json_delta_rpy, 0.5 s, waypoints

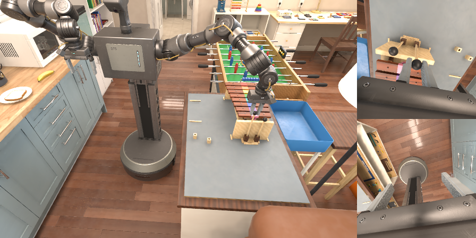R 358 -146 381, 0 0 -100, 0 -100 0, 110. L 407 738 234, 1 0 -100, 6 -100 0, 22. Base. Camera 1196 444 866, -74 -9 -67, -12 99 0

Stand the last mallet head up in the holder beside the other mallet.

{"right": {"position": {"x": 0.2, "y": 0.0, "z": -0.1}}, "left": {"position": {"x": 0.0, "y": 0.5, "z": -34.1}, "grip": 0.15}}
